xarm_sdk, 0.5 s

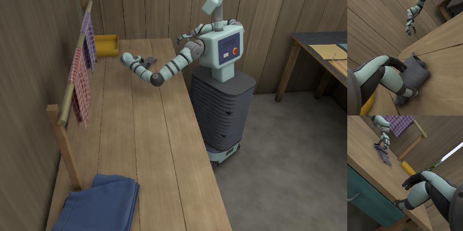R 473 -33 863, 23 36 -91, 50 76 42, 40, tips 13 13 104, 18 66 105, 4 66 105. L 460 401 831, 15 -36 -92, -37 84 -39, 60, tips 13 -3 104, 18 -75 105, 3 -76 105. Base. Camera -1019 1434 1893, 55 -52 -66, -66 -75 4
right.set_servo_cartesian([473.4, -33.1, 862.9, 155.1, -0.3, 146.9])
right.set_gripper_position(424)
right.move_thumb(13.1, 13.0, 104.2)
right.move_index(17.5, 65.8, 105.2)
right.move_middle(3.5, 65.8, 105.5)
left.set_servo_cartesian([459.8, 401.2, 830.7, -157.2, -0.4, -156.2])
left.set_gripper_position(631)
left.move_thumb(12.5, -3.0, 104.4)
left.move_index(17.7, -75.1, 105.1)
left.move_middle(3.2, -75.7, 104.7)
base.move(0.0, 0.0, 0.0)

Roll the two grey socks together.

right.set_servo_cartesian([473.4, -33.4, 862.9, 155.1, -0.3, 146.9])
right.set_gripper_position(429)
right.move_thumb(13.1, 12.0, 104.6)
right.move_index(17.6, 66.1, 105.1)
right.move_middle(3.5, 65.7, 105.5)
left.set_servo_cartesian([461.0, 398.9, 828.1, -156.5, -0.1, -156.2])
left.set_gripper_position(554)
left.move_thumb(12.5, -7.5, 104.5)
left.move_index(17.7, -70.1, 105.0)
left.move_middle(3.2, -71.7, 104.7)
